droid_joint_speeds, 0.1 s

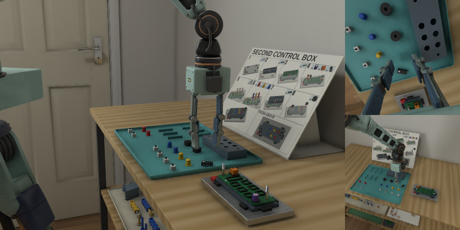R joints -34 51 -17 90 20 43 64, 541 205 62, 0 0 -100, 83 55 0, 44. Torso joints 398. Base. Camera 708 -655 338, -28 93 -24, 96 29 0

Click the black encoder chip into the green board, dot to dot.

[0.01, -0.02, -0.16, 0.03, 0.15, 0.05, 0.43, 0.76, 0.000, 0.000, 0.000, 0.00]
